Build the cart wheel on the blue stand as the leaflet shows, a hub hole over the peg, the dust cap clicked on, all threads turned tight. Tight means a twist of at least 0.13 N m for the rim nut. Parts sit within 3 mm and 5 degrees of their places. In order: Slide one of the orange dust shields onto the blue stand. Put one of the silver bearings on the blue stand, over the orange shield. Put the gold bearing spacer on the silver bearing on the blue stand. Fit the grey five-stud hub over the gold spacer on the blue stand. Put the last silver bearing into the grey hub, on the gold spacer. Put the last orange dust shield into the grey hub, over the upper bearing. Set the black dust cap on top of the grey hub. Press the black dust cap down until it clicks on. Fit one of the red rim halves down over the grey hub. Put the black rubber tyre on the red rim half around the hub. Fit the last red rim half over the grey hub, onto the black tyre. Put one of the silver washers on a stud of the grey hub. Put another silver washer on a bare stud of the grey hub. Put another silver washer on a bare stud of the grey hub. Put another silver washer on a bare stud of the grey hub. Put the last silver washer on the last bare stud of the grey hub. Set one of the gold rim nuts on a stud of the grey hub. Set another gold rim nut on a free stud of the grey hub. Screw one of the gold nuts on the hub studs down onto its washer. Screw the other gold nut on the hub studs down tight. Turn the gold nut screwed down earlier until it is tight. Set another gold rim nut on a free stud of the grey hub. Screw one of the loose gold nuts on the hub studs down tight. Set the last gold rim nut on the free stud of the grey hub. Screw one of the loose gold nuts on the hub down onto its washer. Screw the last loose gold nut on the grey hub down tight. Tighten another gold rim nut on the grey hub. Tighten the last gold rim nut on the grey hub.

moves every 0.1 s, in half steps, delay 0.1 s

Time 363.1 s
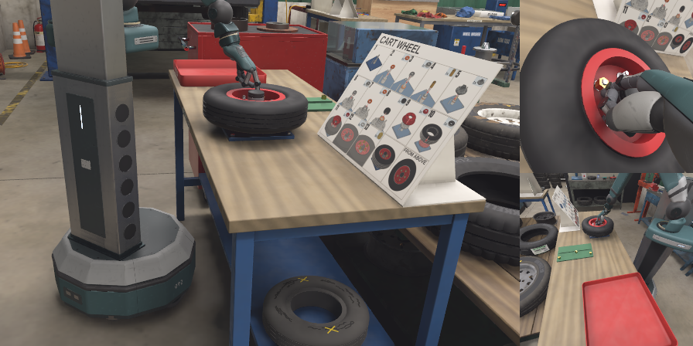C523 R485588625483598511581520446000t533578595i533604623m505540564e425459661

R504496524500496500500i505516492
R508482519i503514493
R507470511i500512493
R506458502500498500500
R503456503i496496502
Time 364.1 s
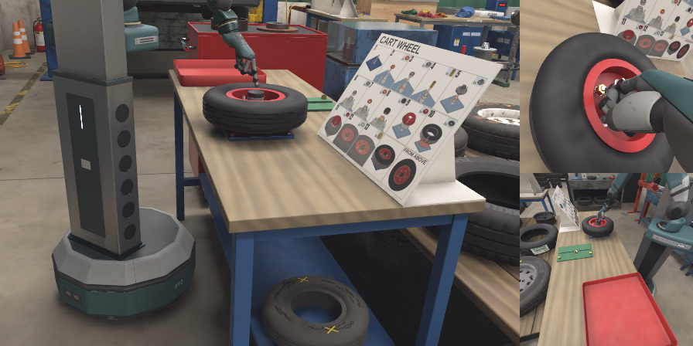C523 R484579629482598511582521447000t533578595i529609623m505540564e420454666

R500488500
R500478500i500502499
R500482500i500503498
hold
hold
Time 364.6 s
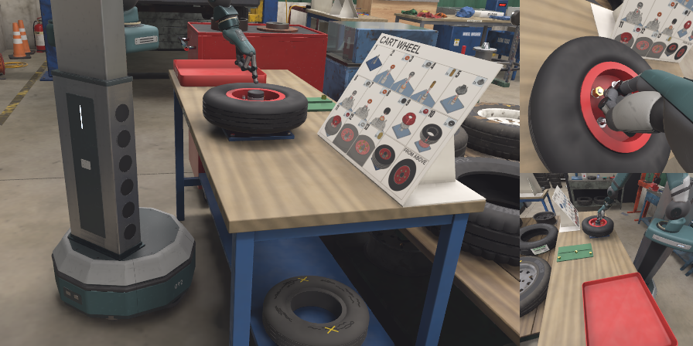C523 R484576629482598511582521447000t533578595i528606624m505540564e418453667

hold
Rt500498502i500504498
Rt499484516i497503498m500500501
Rt494458529i492501499m501501505
Rt489432529i490500500m501501506
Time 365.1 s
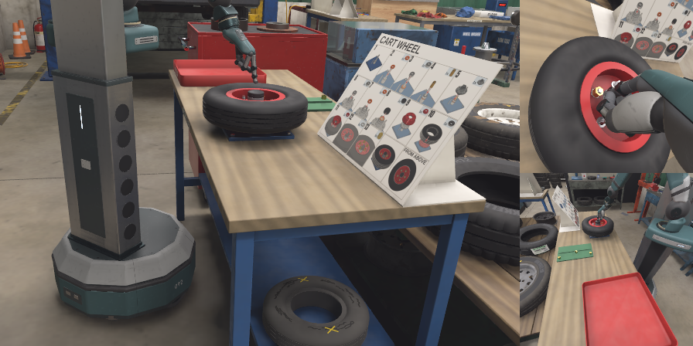C523 R484576629482598511582521447000t532564609i525605624m505540566e418453667

Rt486426514i491501499m501502508
Rt487448502m500503506
Rt492471496
Rt496488497i499500500
hold
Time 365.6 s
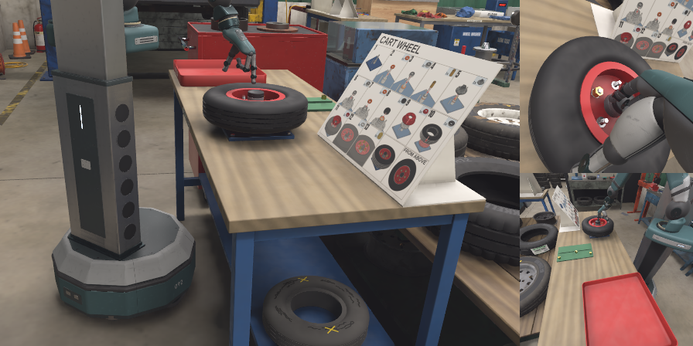C523 R484576629482598511582521447068t516492624i516606624m506543574e418453667

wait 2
Rt500499500
R511494496498500496500t500516502i500490502
R537484486493498489500t500517502i500489502
R564486475488496483500t500515501i500488501
R586502467485496477500t500509500i500489500
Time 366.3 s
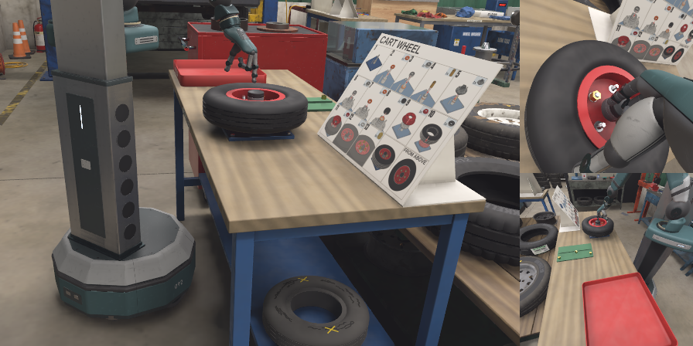C523 R489574627487599508584515447053t516502625i515596626m506544574e419454666

R581524470486498479500t500509500i500490500
R552538480491498485500t500511500i500489500
R522536492495500491500t500510500i500489500
R507522498498500496500t500509500i500489500
Rt500508500i500488500
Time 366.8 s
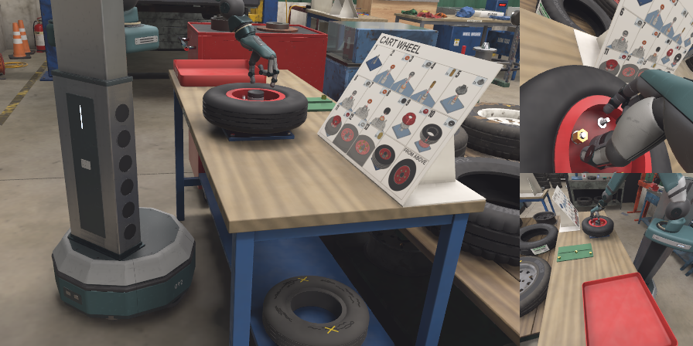C523 R503580621500600500586500448031t515516625i515579626m506544574e428461662

Rt500509500i500489500
Rt500508500i500494500
Rt500504499i500496499
Rt500502499i500496499
Ri500499500
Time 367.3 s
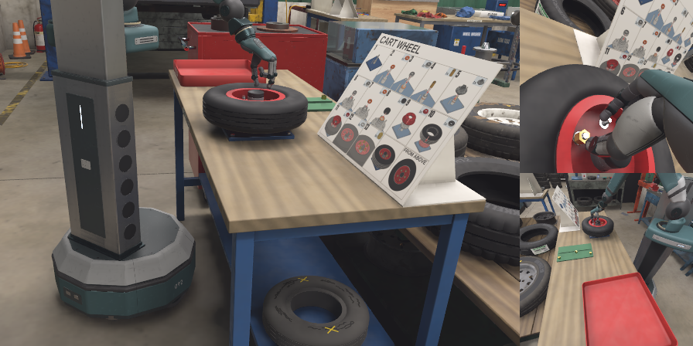C523 R503581621500600500586500448014t516526624i516566625m506544574e428461662

Rt500505499i500496499
Rt500510498i501491498m500500497
Rt501515496i502486496
Rt501510497i501490497m500500497
Rt499493502i498508502m500500502
hold
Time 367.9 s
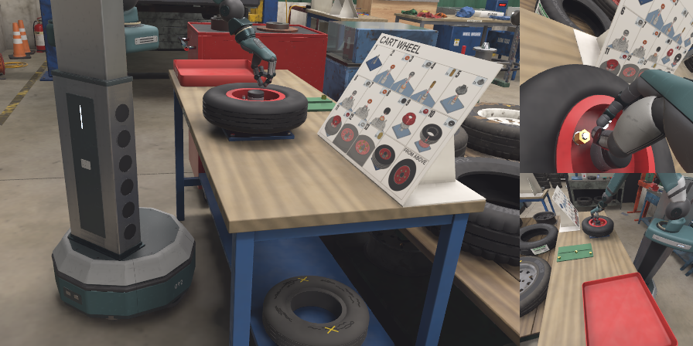C523 R503581621500600500586500448000t516538621i517556622m506544571e428461662

R500506500t499489503
R499522502m500500501
R499534502
R497538500
R498534499
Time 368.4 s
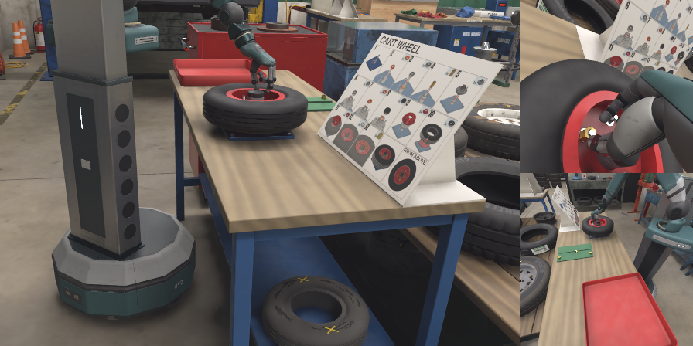C523 R503586621500600500586500448013t515527624i515566625m506544574e430464661

R500528500
R500518500
R500508500
hold
R500500500
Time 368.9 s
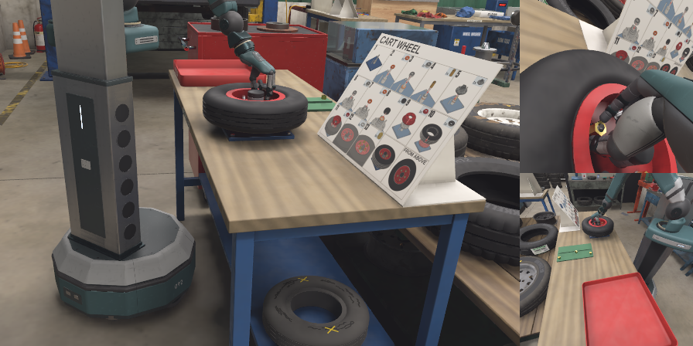C523 R503591621500600500586500448013t515527624i515566625m506544574e432466659

hold
Rt500506500i500495500
hold
Ri501495500
Rt500505500i501495500
Rt500501500i500499500
Rt501506498i501494498m500500499
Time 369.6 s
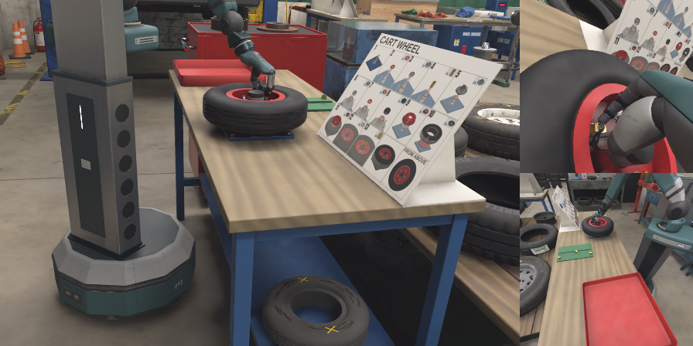C523 R503590621500600500586500448006t515532625i516561626m506544574e432466659

Rt501512496i502489496m500500497
Rt501516494i502485494
Ri502486495m500500497
Rt501516495i502485495m500500497
Rm500500497
Rm500500497
hold
Rm500500497
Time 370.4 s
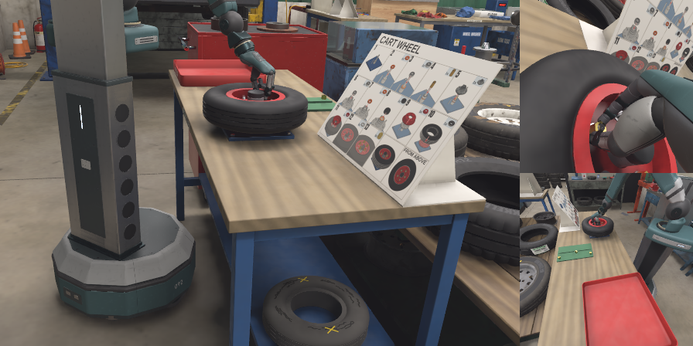C523 R503591621500600500586500448004t515533624i516560625m506544567e432466659

hold
hold
Rm500500497
hold
hold
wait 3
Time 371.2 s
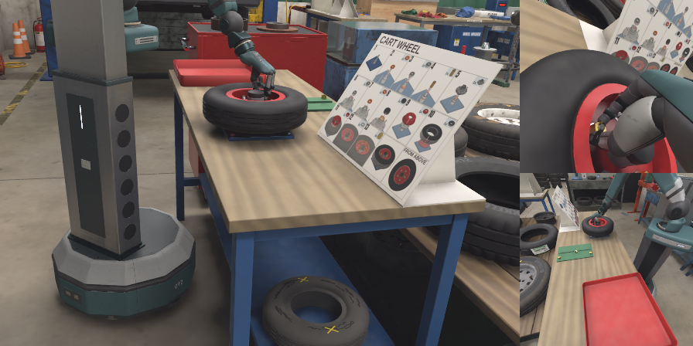C523 R503591621500600500586500448004t515533624i516560625m506544564e432466659

hold
Rt501510497i502491497m500500501
Rt500497500i500503500m500500502
Rt499495500i501505500m500500503
Rt495497500i505503500m500500503
Rt490501500i509499500m500500503
Rt488505500i511495500
Rt491507500i508494500m500500502
Rt499509500i502492499
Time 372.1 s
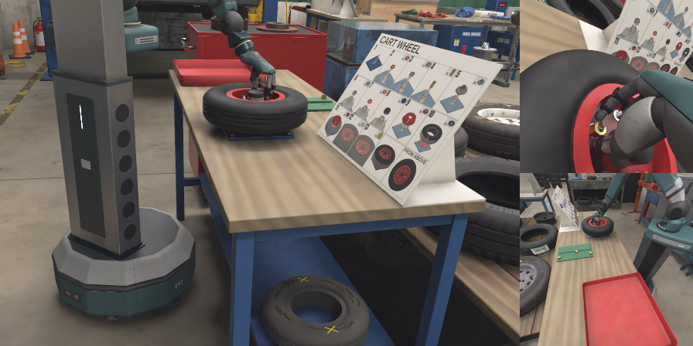C523 R503590621500600500586500448007t506531624i524562625m506544568e432466659

Rt508513498i496487496
Rt513515497i493484495m500500501
Rt514509498i494489496
Rt513509498
Rt514510498i495489495
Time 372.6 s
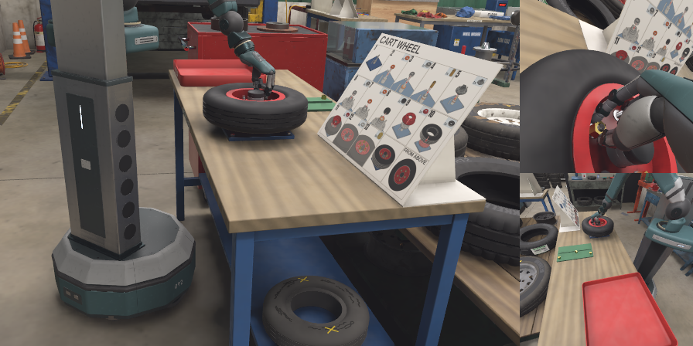C523 R503590621500600500586500448000t505538624i525555625m506544569e432466659

Rt514512496
Ri496488494m500500501
Rt515514495i496487494
Rt515515495
Ri497486494
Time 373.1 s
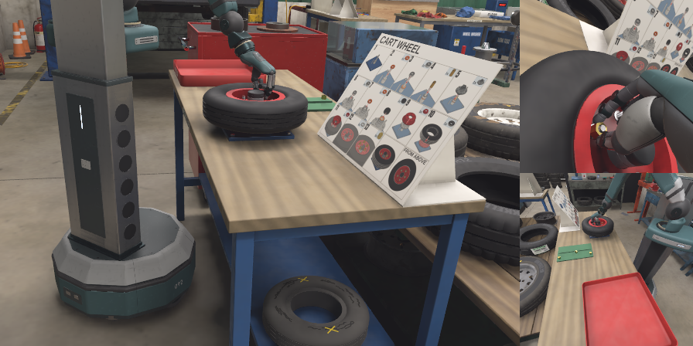C523 R503591621500600500586500448000t505536624i521556625m506544570e433466660

Rt515516494
Rt511498500i496503500
Rt512495500i498506500
Rt511495501i498507500
Rt503498500i502503500
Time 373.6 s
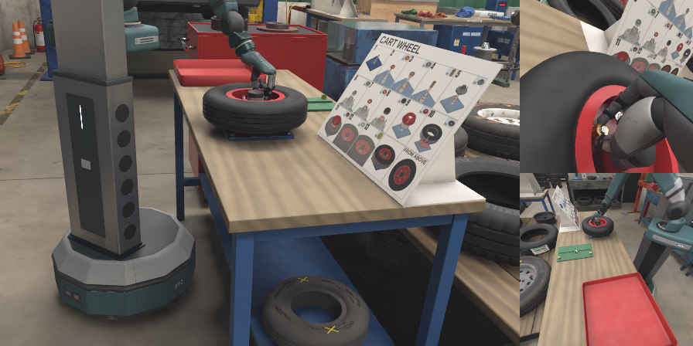C523 R503591621500600500586500449007t510530624i516561626m506544571e433466660

Rt492500500i507500500
Rt487504500i511496500
Rt488506500i511494500
Rt495508500i505493499
Rt505512499i498489498
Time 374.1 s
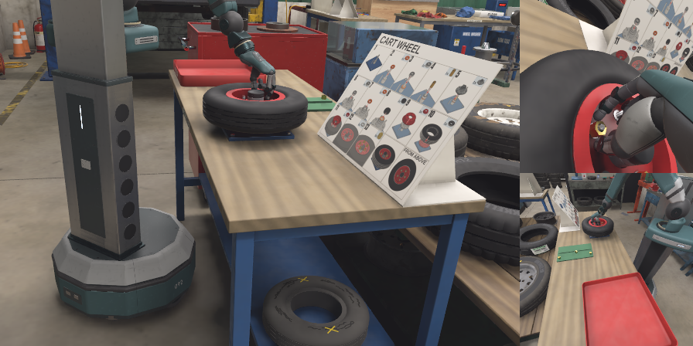C523 R503591621500600500586500448004t503533624i527560626m506544571e432466659

Rt511515497i493485495
Rt514510498i494488496
Rt513510498
Rt513510498
Rt513512497i496488495
Rt514513496i496488494
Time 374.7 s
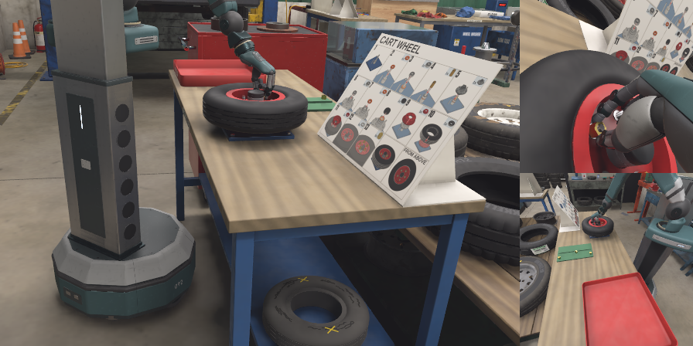C523 R503590621500600500586500448000t506537624i524556625m506544571e432466659

Rt514513495i495487494
Rt514514495
Rt515515494i497486494
hold
Rt512516495
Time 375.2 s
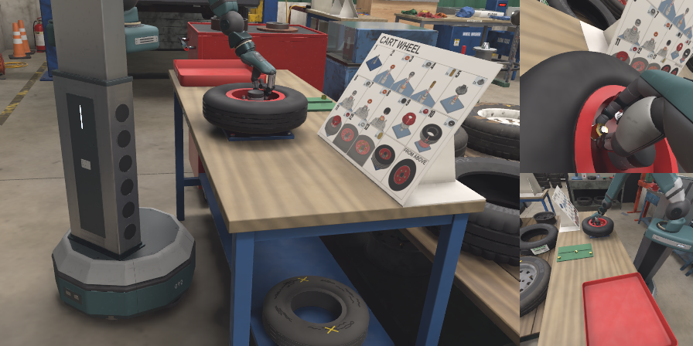C523 R503591621500600500586500449001t505534623i517557625m506544571e433466660

Rt511510498i500492497
Rt511500500i499502500
Rt512494501i498507500
hold
Rt505498500
R498500499i500501500
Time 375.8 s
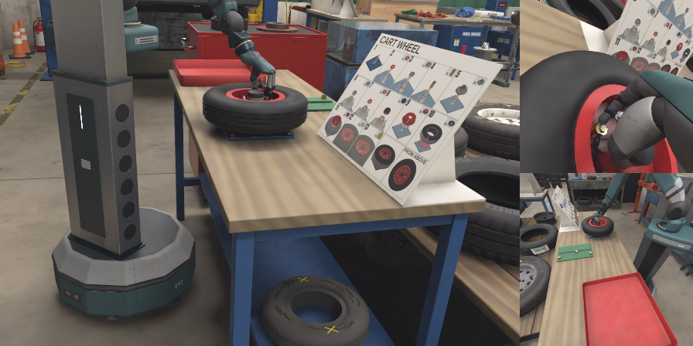C523 R503591621500600500586500448010t516529624i515563625m507544571e432466659

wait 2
Ri500501500m500500502
hold
Rt500498500i500503500m500500502
R500486500m500500502
R500468500
R500456500
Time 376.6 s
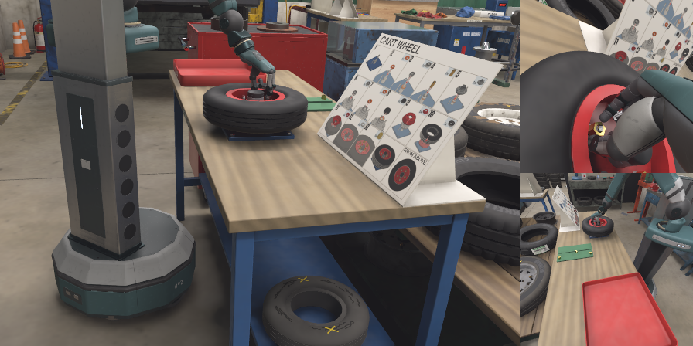C523 R503588621500600500586500448014t515527624i515567625m507544574e431464660

R500456500
R500468500
R500484500
hold
hold
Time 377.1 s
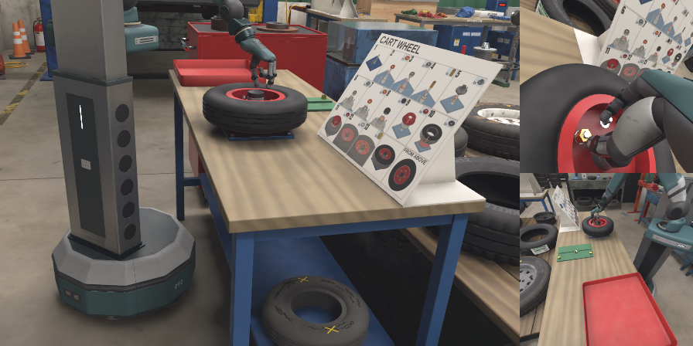C523 R503581621500600500586500448014t515527624i515567625m507544574e428461662

R494478495500502500500t500501500
R485458483503506500500t500505499i500496499m500499499
R464454458507518504500t500499500i500501500m500499500
R446468433512528504500t500503500i500497500
R438496421513530506500t500507499i501494499m500500497
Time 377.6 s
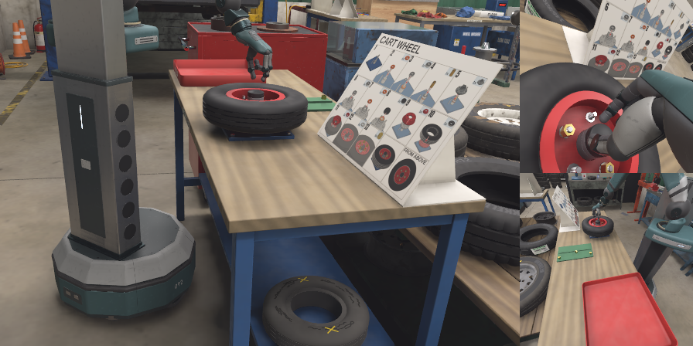C523 R498574616499600503581503441011t515529624i516565625m507543574e423458662

R441522426512528507500t501511497i502489497m500500497
R460538452509518505500t500497501i500503501m500500501
R479538475503510503500
R491524492i498508502
hold
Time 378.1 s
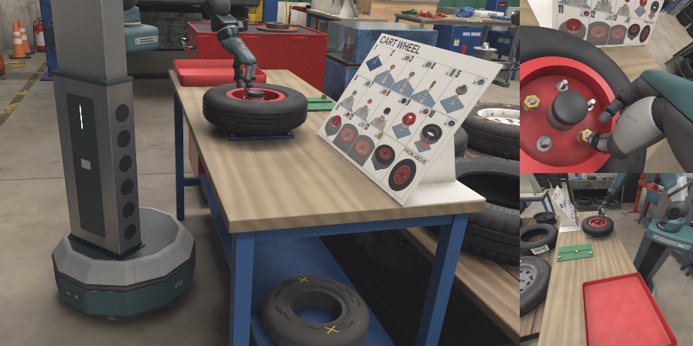C523 R488580604496599512569511429010t515529624i516565625m507543574e421460655

R498500499
R498500499500500500500
R500504500
R500518500
R500532497
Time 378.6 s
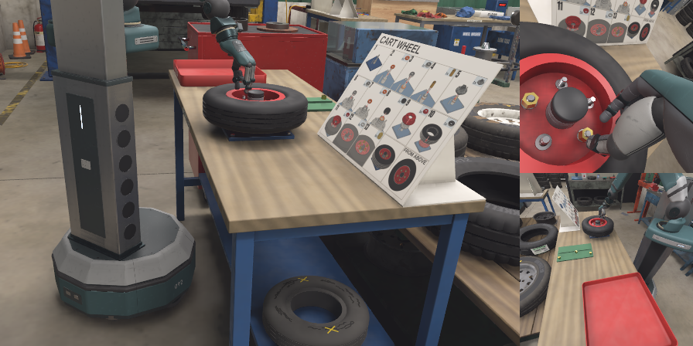C523 R487582603496599511569511429012t515528625i515566625m507543574e422461654

R500538497
R500536497
R500530500
R500524500
R500514500
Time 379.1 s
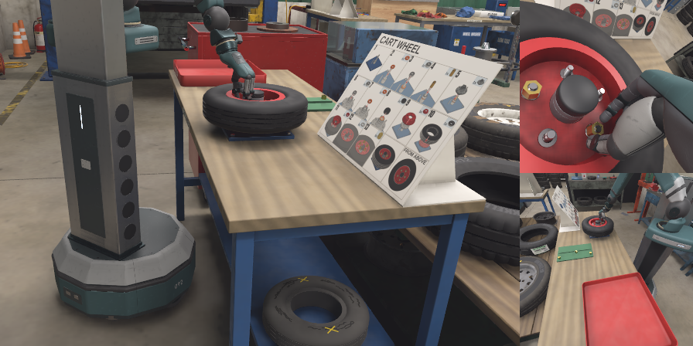C523 R487590603496599511569511429012t515528625i515566625m507543574e426466651

hold
hold
hold
Rt500507500i501495500
hold
Ri500495500
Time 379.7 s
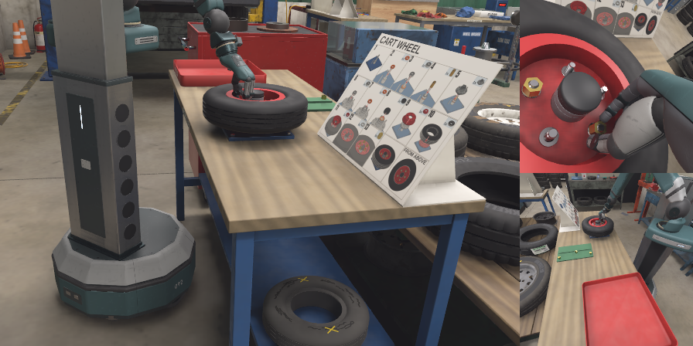C523 R487591603496599511569511429007t515531625i516563625m507543574e426466651

Rt500501499i500495500
Ri500497500
Rt500508498i501495498
Rt501515496i502490496m500500497
Rt501520494i502486494
Rt501518494i502486495m500500497
Rm500500497
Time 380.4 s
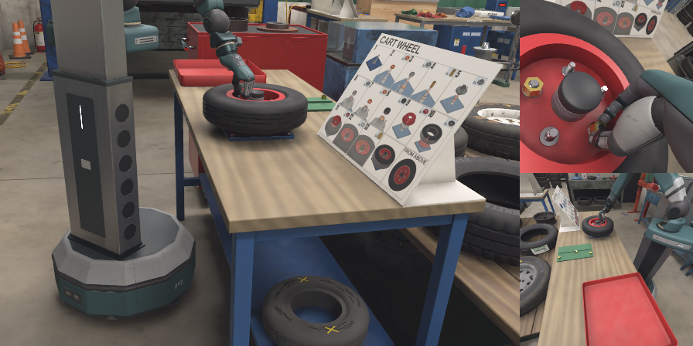C523 R487591603496599511569511429004t515533624i516560625m507543571e426466651

Rm500500497
Rm500500497
hold
Rt502517495m500500497
hold
hold
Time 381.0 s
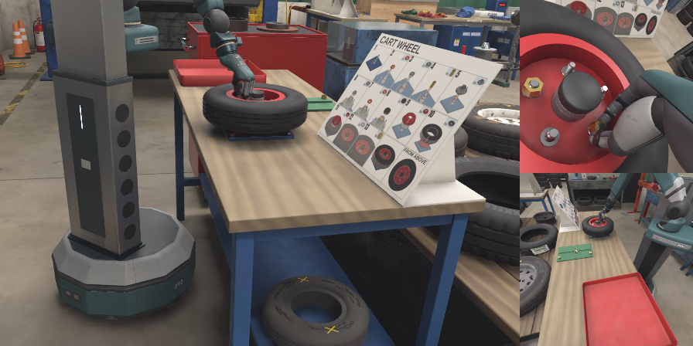C523 R487591603496599511569511429004t515533624i516560625m507544567e426466651

Rm500500497
hold
hold
Rm500501499
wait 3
Rt501508497i501492497m500500501
Rt500496500i500504500m500500502
Rt498495500i501505500m500499503
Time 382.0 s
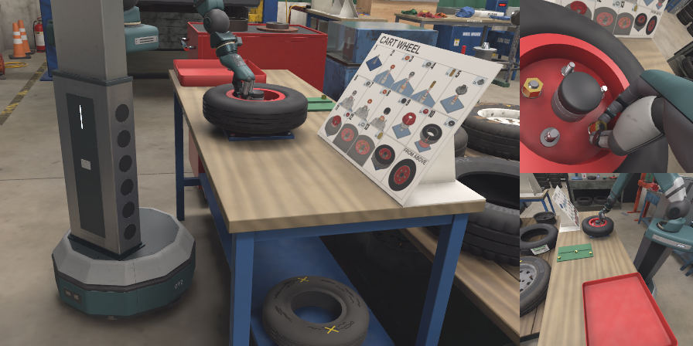C523 R487591603496599511569511429005t515533625i516561625m507545564e426466651

Rt494497500i505503500m500499503
Rt490502500i510499500m500500503
Rt488505500i511495500
Rt492507500i508493500m500500502
Rt500510500i501491499
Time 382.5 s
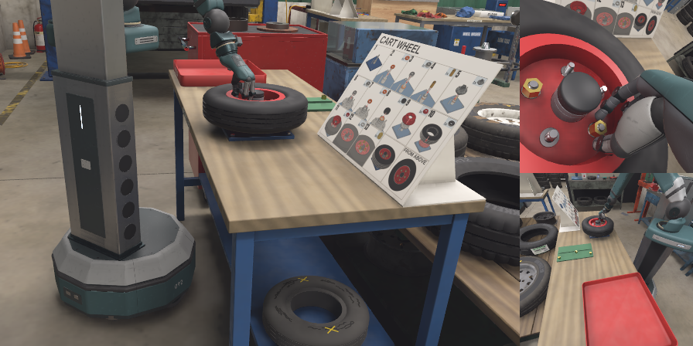C523 R487591603496599511569511429006t504532625i526561625m507544568e426466651

Rt508514498i495487496
Rt513516497i493484494m500500501
Rt514509498i494489496
Rt514509498
hold
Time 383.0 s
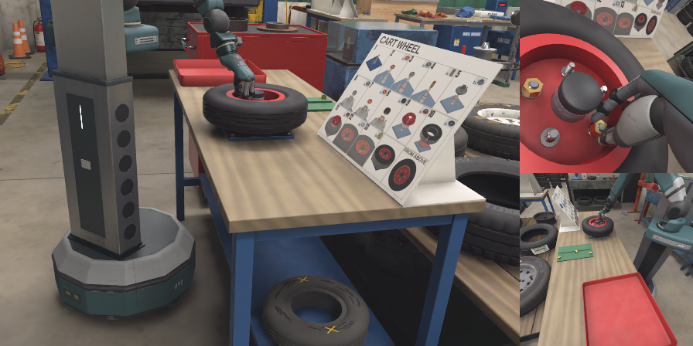C523 R487591603496599511569511429000t506537625i524557625m507544569e426466651

Rt512513496
Rt511515495i496487494
Rt511516494i496486494m500500501
Rt511517494
Rt509519493
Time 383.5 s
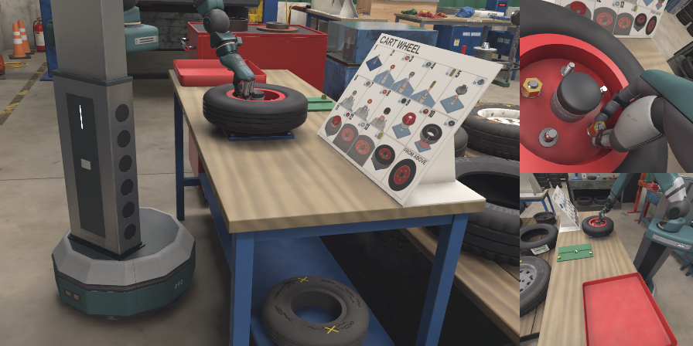C523 R488591603496599511569511429003t512533626i518559625m507544570e426466651

hold
Rt502500499i499502500
Rt501497499i498505500
Rt501497499i498506500
Rt497498500i502504500
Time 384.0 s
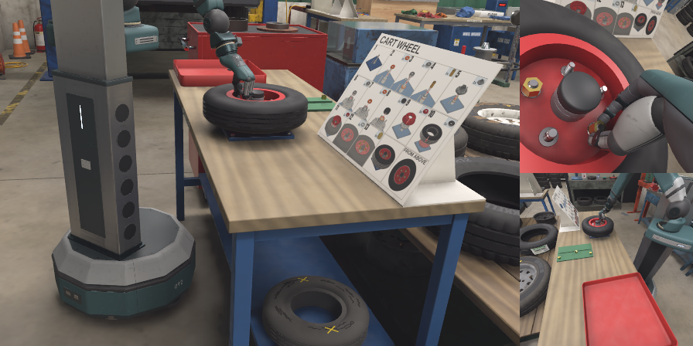C523 R487591603496599511569511429007t516531625i516562625m507544570e426466651

Rt491501500i508500500
Rt487504500i512496500
Rt488506500i511494500
Rt496508500i504492499
Rt505512499i497488497
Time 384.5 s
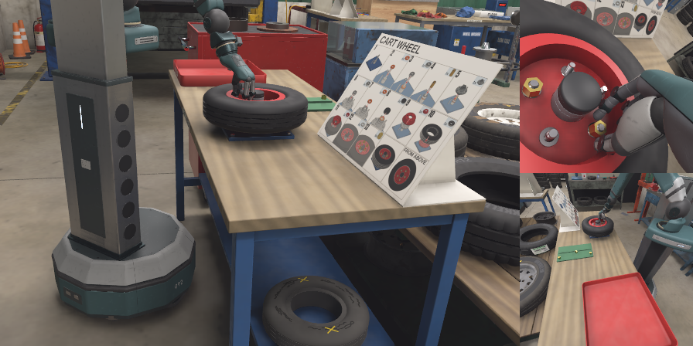C523 R487591603496599511569511429004t503533625i528560625m507544570e426466651

Rt511516497i493485495
Rt514510498i494488496
Rt514509498i495489496
Rt514510497
Rt512513496i496488495
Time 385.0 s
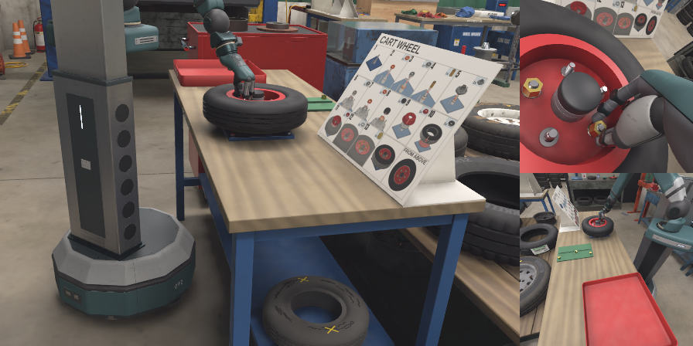C523 R487591603496599511569511429000t508536625i524557625m507544570e426466651

Rt511515495i496487494
hold
Rt510517494i497486494
Rt510518493
Rt509519493i499485494
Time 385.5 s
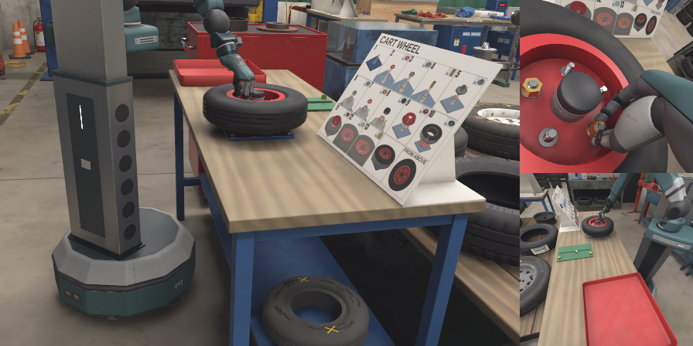C523 R487591603497599511569511429003t512533625i518558625m507544570e426466651

Rt503501499i498502500
Rt502498499i499504500
Rt501497499i499506500
Rt499497500i501504500
Rt493499500i506502500
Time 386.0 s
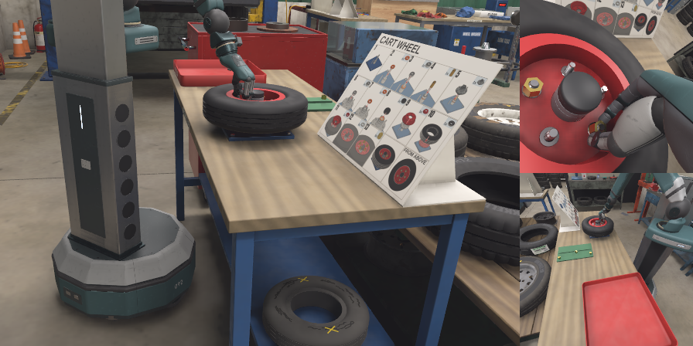C523 R487591603496599511569511429009t516530624i515563625m507544570e426466651

Rt488503500i510497500
Rt487507500i512494500
Rt492508500i507493500
Rt502511499i500490498
Rt510514498i495486496
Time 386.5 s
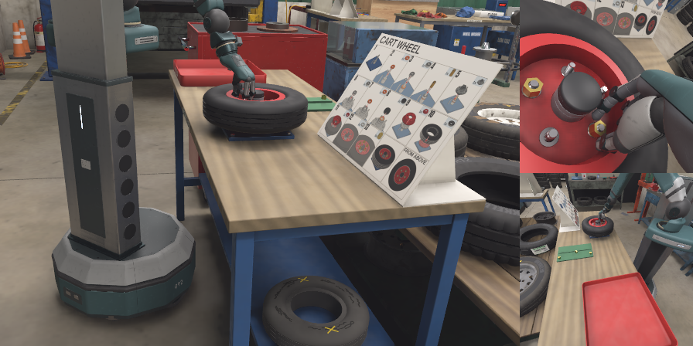C523 R487591603496599511569511429001t502535625i528559625m507544570e426466651

Rt513515497i493485494
Rt514509499i495489496
hold
Rt513510498i496490496
Rt512511497i496489495
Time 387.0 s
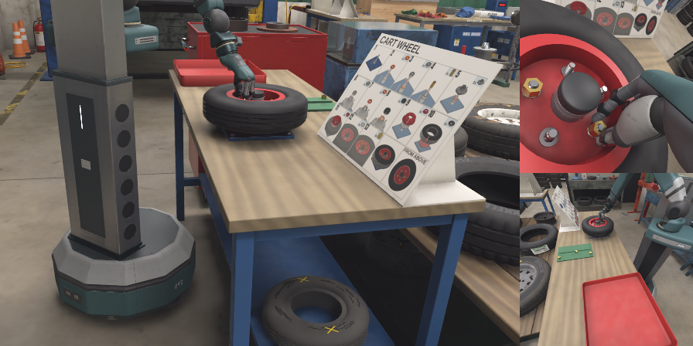C523 R487591603496599511569511429000t507537626i525556625m507544570e426466651

hold
Rt511513496
Rt511514496i497488495
hold
hold
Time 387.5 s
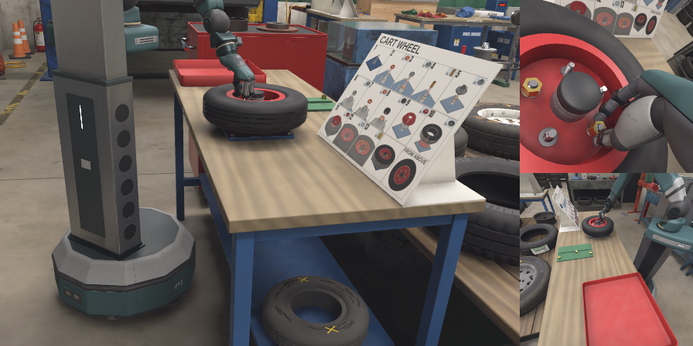C523 R487591603496599511569511429001t509535625i521558625m507544570e426466651

Rt505514496i499489496
Rt501505498i502497498
Rt497498499i504504500
Rt498497500i502505500
Rt501496500i499505500
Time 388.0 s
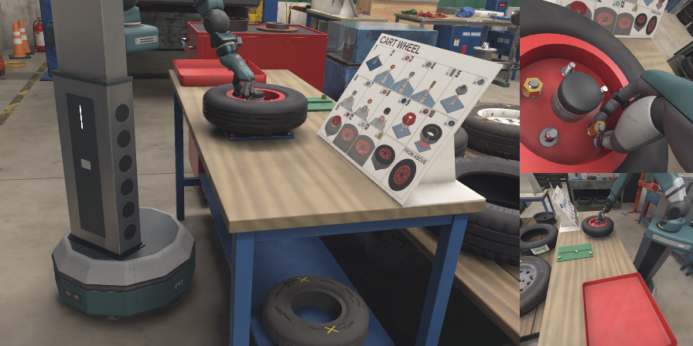C523 R487591603496599511569511429004t508533625i523560625m507544570e426466651

Rt505496500i495504500
Rt507497500i493502500
Rt499500500i501500500
Rt501500500i499500500m500500502
Rt503499499i497500500m499500504
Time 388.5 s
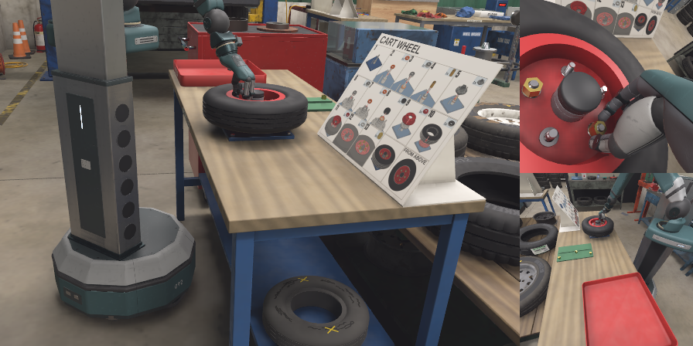C523 R487591603496599511569511429010t512529625i518565625m507544570e426466651

Ri496501500
Rt503507499i497498500
Rt501505500i499497500
Rt500501500
Rt501498500i500496500
